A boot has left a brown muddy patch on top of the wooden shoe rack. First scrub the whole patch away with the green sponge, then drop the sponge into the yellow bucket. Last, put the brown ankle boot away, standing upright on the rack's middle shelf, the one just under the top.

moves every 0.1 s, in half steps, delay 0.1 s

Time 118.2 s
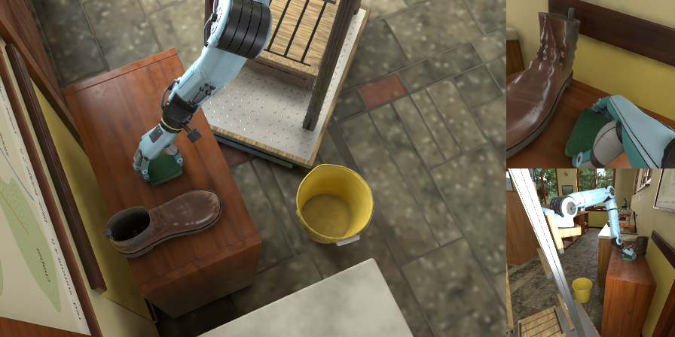C572 R446889378509593464410492458076t516500624i521590625m504591625r487586621l473586609e497756405

R494498487e498502496
R514498452e519502498
R529498431e538502497
R534500427
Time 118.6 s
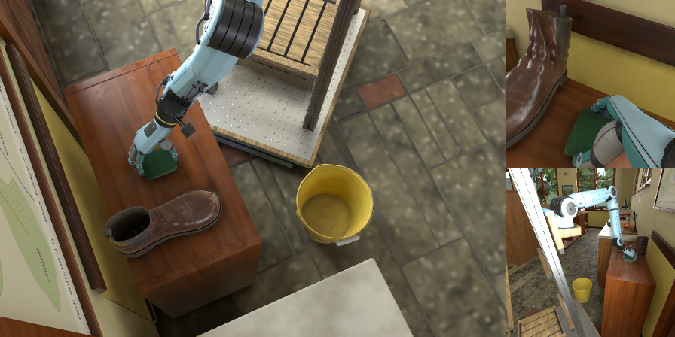C572 R444889376509593464410492458076t516500624i521590625m504591625r487587621l473586609e498756404

R535498439
R537486469
R546472495
R563456525
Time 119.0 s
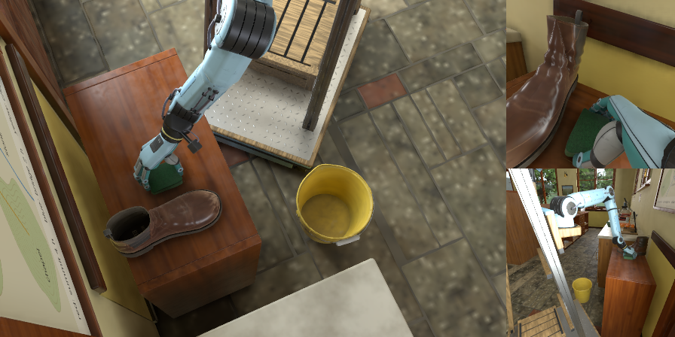C572 R450889368509593464410492458076t515500624i521590625m504591625r487587621l473586609e504755404

R583444545m500499500
R602446559
R615454566e595452522
R622464570e604462525
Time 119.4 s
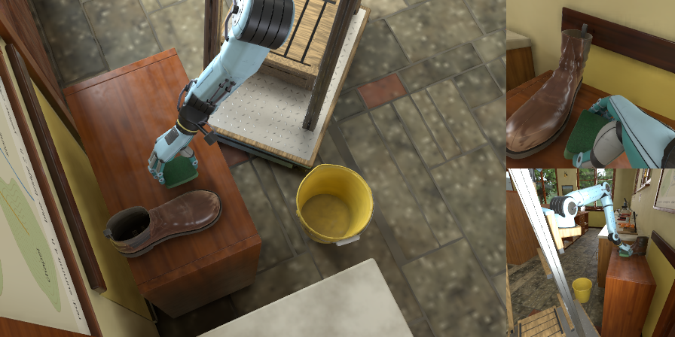C572 R462881374509593464410492458076t515500624i521590625m504591625r487587621l473586609e515747407

R623470569e605470527
R620474570e602474530
R611476565e597480532
R594482555
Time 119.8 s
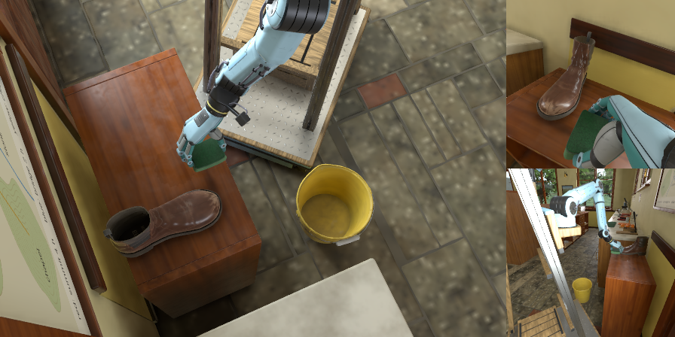C572 R481877384509593463410492458075t515500624i521590625m504591625r487587621l473586609e531742411

R571486543
R544490527
hold
hold
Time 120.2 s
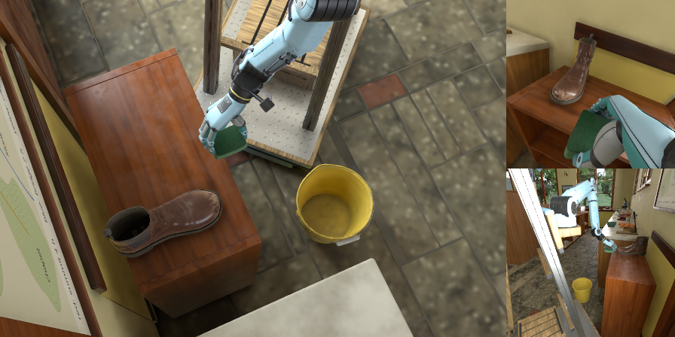C572 R492875390509593464410492458075t515500624i521590625m504591625r487587621l473586609e540740414

hold
hold
hold
R522498501499496498500
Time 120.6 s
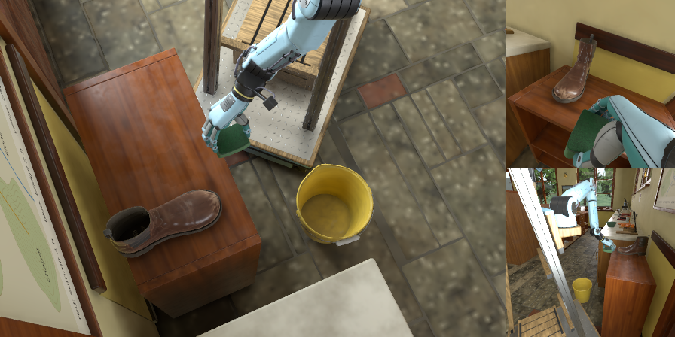C572 R493875390509593464410492458075t515500624i521590625m504591625r487587621l473586609e540740414

R549498498499492498500
R587500495498486496500
R614500492498482496500
R634506492498478496500e582498539
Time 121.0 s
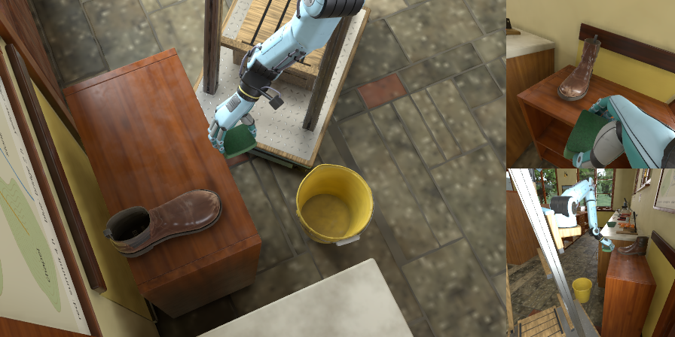C572 R501875390512592464412493454075t515500624i521590625m504591625r487587621l473586609e545739417

R643512493498476496500
R644526496499478498500
R642542500501478497500
R637558504501480497500
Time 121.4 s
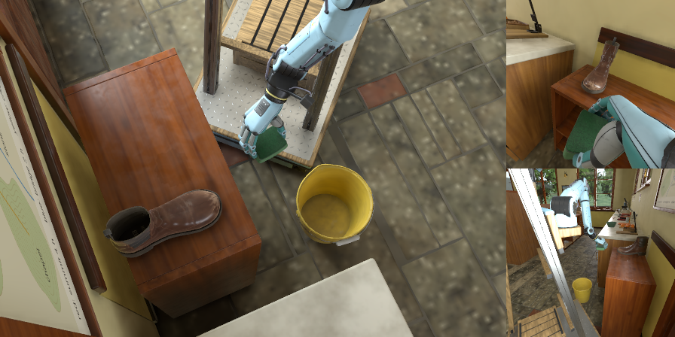C572 R523877388518592465418494444075t515500624i521590625m504591625r487587621l473586609e559741423

R633568506500482496500
R628578508500484496500e575568527
R623584508501484497500
R618590510501486497500
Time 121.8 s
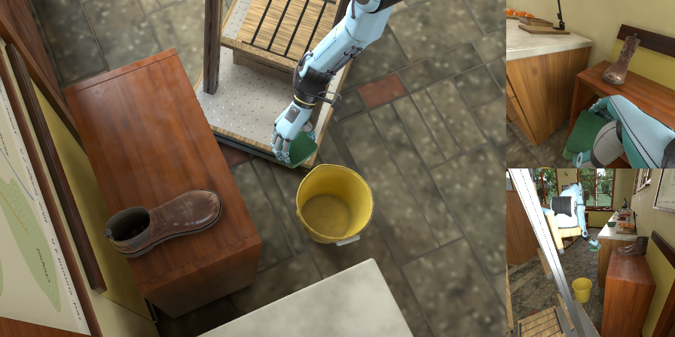C572 R543888389522592467423496436075t515500624i521590625m504591625r487587621l473586609e570751426

R616594511501486497500
R613598514503486497500
R610600513503486497500
R608602514503488497500
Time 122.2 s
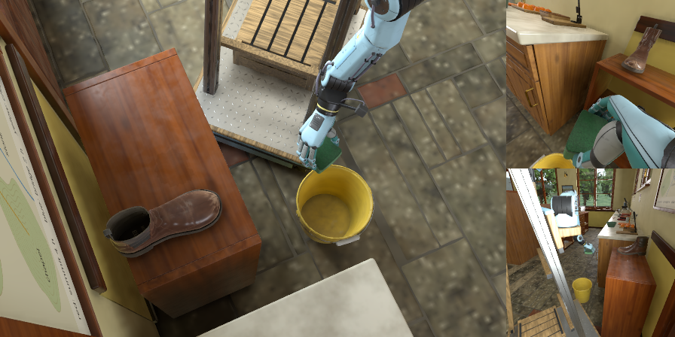C572 R561903390526592470428498430075t515500624i521590625m504591625r487587621l473586609e579765430

R605606511501488497500e548604540
R597612513501490497500e542610541
R587618510502490499500
R569628509502492499500
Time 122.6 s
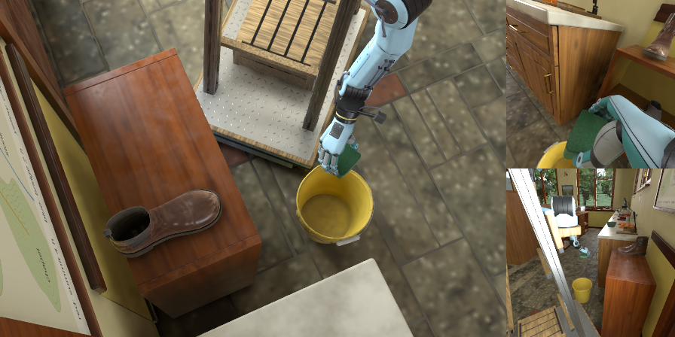C572 R578920391529592473433499426075t515500624i521590625m504591625r487587621l473586609e586782436

R553634507
R531638506499496498500
R517634504
R503612503e479618522
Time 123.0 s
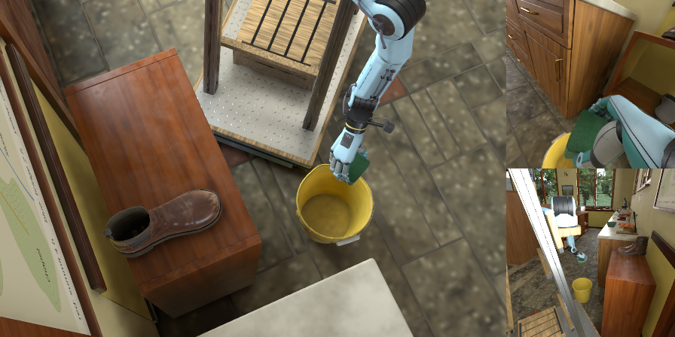C572 R586941392530592474435500424075t515500624i521590625m504591625r487587621l473586609e585803440

R501586502
R499552503
hold
hold
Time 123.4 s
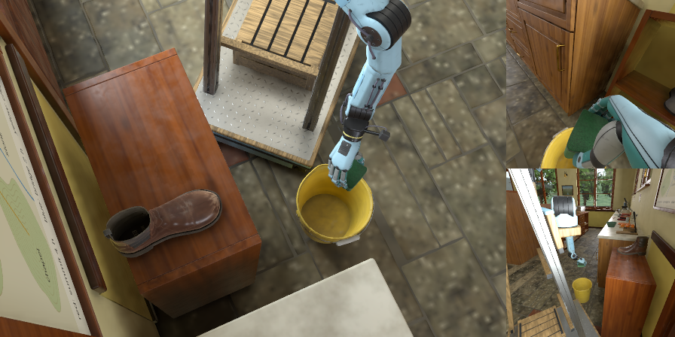C572 R586954392530592474435500424075t515500624i521590625m504591625r487587621l473586609e582815442

hold
hold
hold
hold
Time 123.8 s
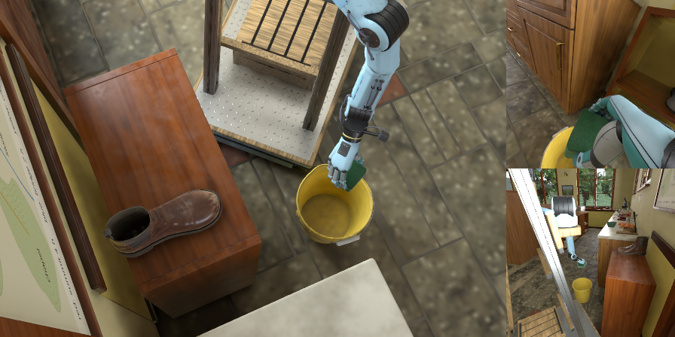C572 R586955392530592474435500424075t515500624i521590625m504591625r487587621l473586609e582815443

hold
R498498501
hold
hold
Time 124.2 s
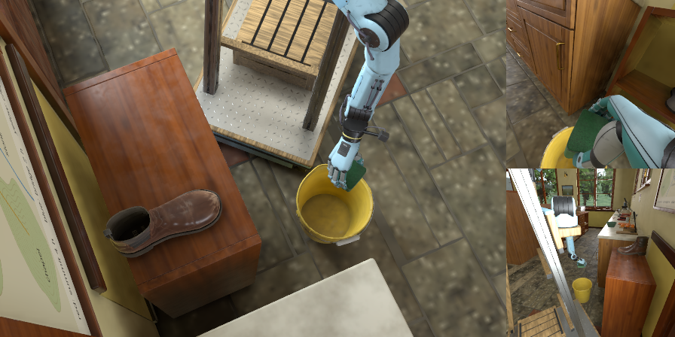C572 R586955392530592474435500424075t515500624i521590625m504591625r487587621l473586609e582815443

R498498501
hold
Re503498497
R498496501
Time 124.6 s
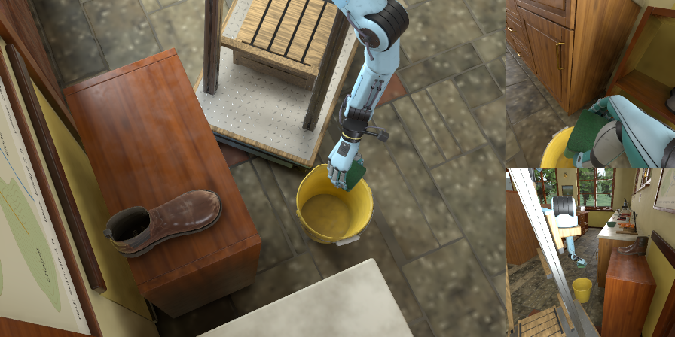C572 R586955392530592474435500424075t515500624i521590625m504591625r487587621l473586609e582815442

Re506496493
Re508496492
Re509496492
Re509496492
